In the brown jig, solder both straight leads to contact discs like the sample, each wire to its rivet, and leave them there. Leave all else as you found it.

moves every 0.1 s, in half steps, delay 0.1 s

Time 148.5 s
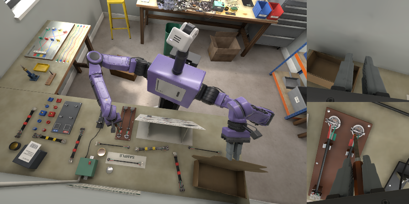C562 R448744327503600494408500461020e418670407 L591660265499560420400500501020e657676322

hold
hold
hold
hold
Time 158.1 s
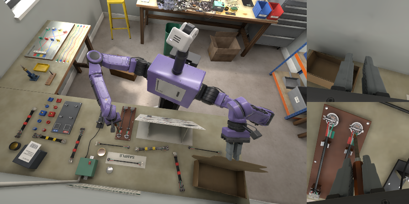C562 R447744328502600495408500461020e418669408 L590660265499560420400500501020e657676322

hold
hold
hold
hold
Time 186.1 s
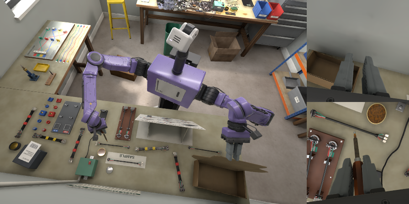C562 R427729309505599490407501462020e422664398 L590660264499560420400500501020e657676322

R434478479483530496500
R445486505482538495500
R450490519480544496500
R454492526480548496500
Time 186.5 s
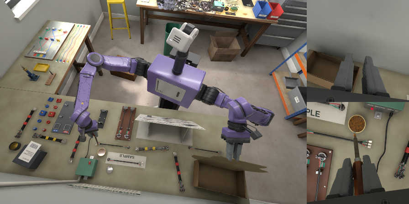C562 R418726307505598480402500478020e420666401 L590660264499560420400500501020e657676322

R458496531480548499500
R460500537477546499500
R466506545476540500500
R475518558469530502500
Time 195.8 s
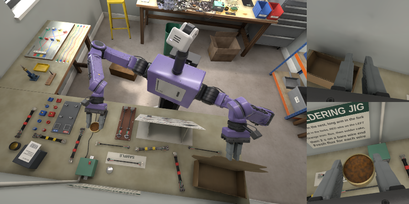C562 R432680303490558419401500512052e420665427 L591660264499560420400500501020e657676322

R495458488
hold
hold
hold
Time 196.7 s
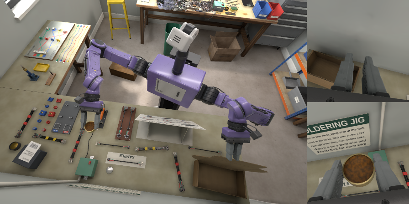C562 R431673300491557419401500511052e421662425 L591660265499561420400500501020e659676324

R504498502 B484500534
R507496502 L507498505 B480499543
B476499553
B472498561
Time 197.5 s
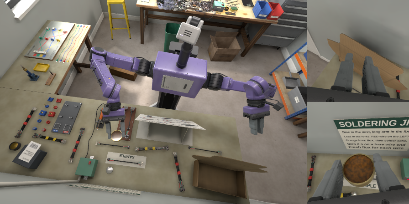C562 R472673289514557419401500483052e427662404 L635660300522561423404500473020e684677380

L501498502 B459497587
B458497588
R501500502 B458496590
L499498502 B459496590
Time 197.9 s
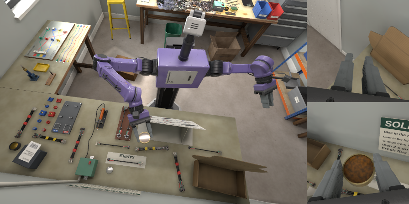C562 R507673289533558425409500459052e436662389 L663660339539561431413500451020e691677429

B459496587
B460497583
R496500500 B462497581
B464497577
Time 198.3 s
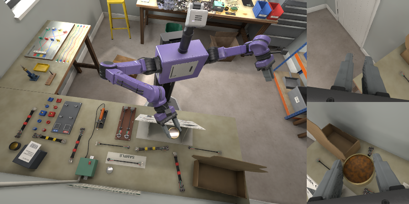C562 R541673297550558435421500439052e448662378 L681660383555561442427500431020e686677476

B467497572
B469498564
L498500498 B473498556
R497500497 B477498548
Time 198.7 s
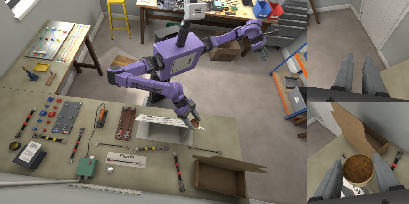C562 R567673310562558446435500424052e459662371 L686660422565560454442500418020e675677512

L497500495 B482499540
B486499529
R499502496 B491499520
B495499512
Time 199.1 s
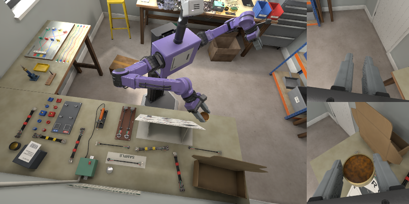C562 R578673319567557453443500418052e464662369 L686660442569560461451500413020e667677528

R497502497 L499500496
hold
hold
R498498499500502500500
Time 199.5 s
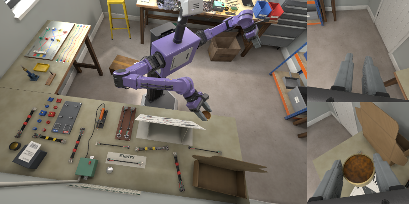C562 R579673319568558454444500417052e464663368 L686660443570560462452500412020e667676529

R499498502
hold
hold
hold
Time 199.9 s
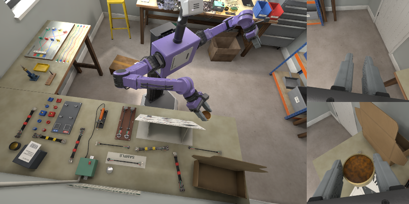C562 R579673319567558453443500418052e465662368 L686660444570560462452500412020e666676529

hold
R499518515500510500500
R497540531500520500500
R497566550500532500500e497510497
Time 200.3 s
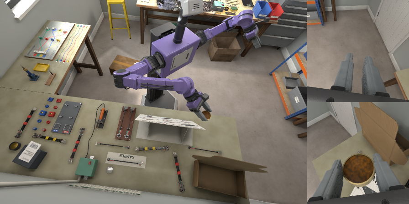C562 R579675321566558451440500420052e464662368 L686660444570560462452500412020e666676529

R498582565500540500500e506502494
R503592573500546500500
R508594579500550500500
R518592581500550500500
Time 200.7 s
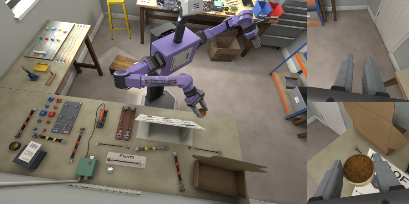C562 R579688331553558438424500435052e467661367 L686660444570560462452500412020e666676529

R526590582500552500500
R536586577498552499500
R547584570498552499500
R555580560498550499500
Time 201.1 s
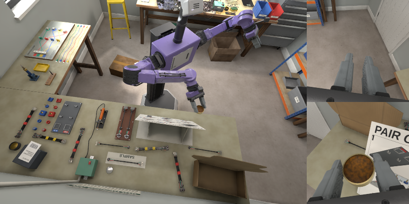C562 R584701342535558426410499457052e486648366 L686660444570560462452500412020e666676529

R562578552501550498500
R566576543501550498500
R565578532501550498500
R565578519500550500500
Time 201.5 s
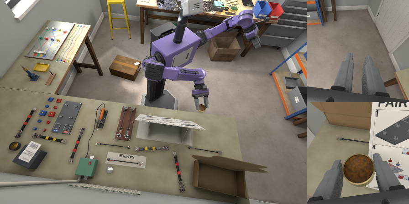C562 R593713349514558419402500482052e515643368 L686660444570560462452500412020e666676529

R563580508500550500500
R560580498500550500500
R557582490500550500500
R553584483500550500500
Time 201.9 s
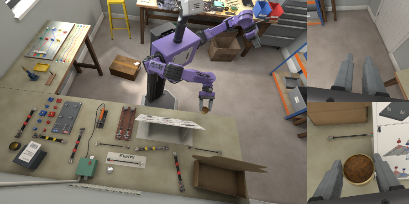C562 R603725349492558419400499509052e538650371 L686660444570560462452500412020e666676529

R550584478501550498500
R548586473499550497500
R545586469499548497500
R539588469498544499500
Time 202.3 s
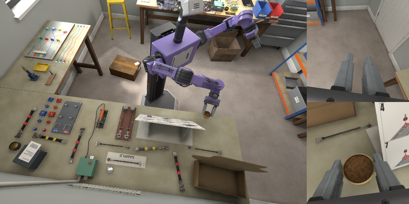C562 R610738345471557423406500535052e554664375 L686660444570560462452500412020e666676529

R533586474500536500500
R522578480500526500500
R515566488500516500500
R506544494
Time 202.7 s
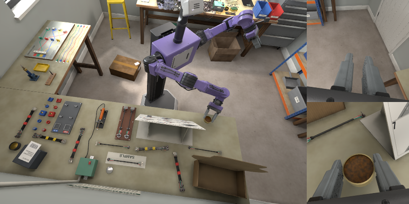C562 R614750342458557429414500551052e563679380 L686660444570561462452500412020e666676529

R501524496
hold
hold
hold
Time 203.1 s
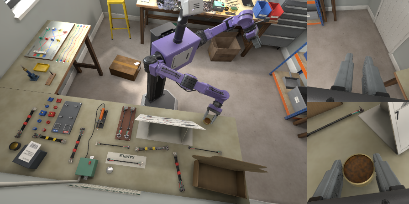C562 R615753342458557430414500552052e564682381 L686660444570560462452500412020e666676529

hold
R500512500
R500524500
R500538500
R500544500
R500544500501500498500
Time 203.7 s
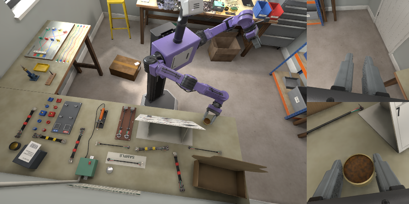C562 R615756342457557430414500552052e565685381 L686660444570560462452500412020e666676529

R500540500
R500532500
R500522500
R500514500
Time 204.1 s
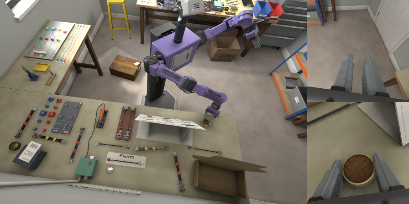C562 R615762342458558430414500552052e565689382 L686660444570560462452500412020e666676529

hold
hold
hold
R498502499500500500511
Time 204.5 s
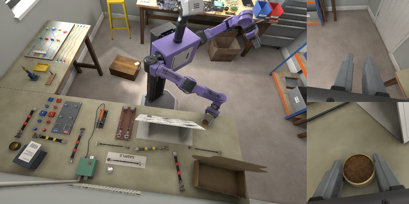C562 R615764342458558430414500552052e565690382 L686660444570560462452500412020e666676529

hold
hold
hold
R500492500
R500478500
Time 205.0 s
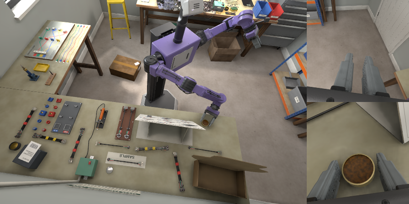C562 R615764341458558430414500552063e565690382 L686660444570560462452500412020e666676529

R499458502
R497442503
R490426509503500499500
R479410518508498496500
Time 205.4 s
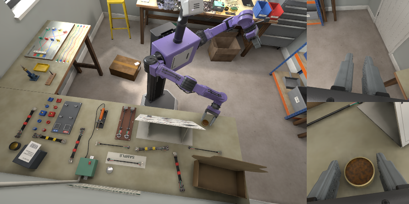C562 R615758342458558430414500552063e564684380 L686660444570560462452500412020e666676529

R469396527513494494477
R456384535516492491500
R448376539519488490500
R444370537519484490500
